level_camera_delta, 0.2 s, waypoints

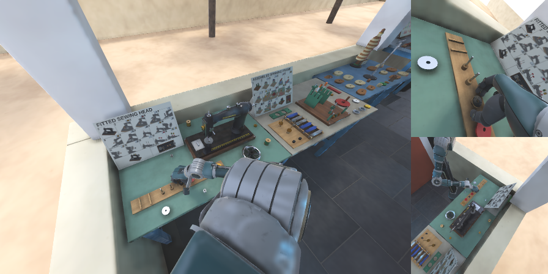R -135 772 317, 0 100 0, -95 0 31, 40, tips 15 19 124, 24 75 125, 6 74 125, -10 40 66, -21 39 60. Base. Head -57 50. Camera 797, 0 77 64, 100 0 0

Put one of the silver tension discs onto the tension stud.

R500500500500500500499t500501500i500499500m500498500l500500500
